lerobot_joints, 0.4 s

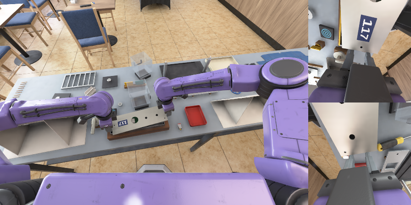R joints 103 22 61 106 -63 -86 -1, 440 -73 97, 4 -15 -99, 96 28 0, 34. L joints 96 63 65 132 -71 -100 28, 351 231 97, -5 15 -99, -96 -28 0, 34. Torso joints 840. Base. Head 0 57. Camera 119 0 682, 54 0 -84, 0 -100 0
{"right_j1.pos": 103.1, "right_j2.pos": 22.4, "right_j3.pos": 61.4, "right_j4.pos": 105.7, "right_j5.pos": -63.1, "right_j6.pos": -86.2, "right_j7.pos": -0.7, "right_grip.pos": 37, "left_j1.pos": 96.1, "left_j2.pos": 62.7, "left_j3.pos": 65.4, "left_j4.pos": 132.3, "left_j5.pos": -70.5, "left_j6.pos": -100.3, "left_j7.pos": 27.9, "left_grip.pos": 36, "t1.pos": 840.1, "forward.pos": 0.0, "left.pos": 0.0, "turn_left.pos": 0.0, "pan.pos": 0.0, "tilt.pos": 57.3}

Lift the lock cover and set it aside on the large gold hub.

{"right_j1.pos": 99.7, "right_j2.pos": 26.2, "right_j3.pos": 64.7, "right_j4.pos": 101.9, "right_j5.pos": -65.7, "right_j6.pos": -87.4, "right_j7.pos": -19.8, "right_grip.pos": 37, "left_j1.pos": 95.5, "left_j2.pos": 54.3, "left_j3.pos": 66.2, "left_j4.pos": 135.4, "left_j5.pos": -68.6, "left_j6.pos": -98.3, "left_j7.pos": 51.9, "left_grip.pos": 36, "t1.pos": 840.3, "forward.pos": 0.0, "left.pos": 0.0, "turn_left.pos": 0.0, "pan.pos": 0.0, "tilt.pos": 57.3}
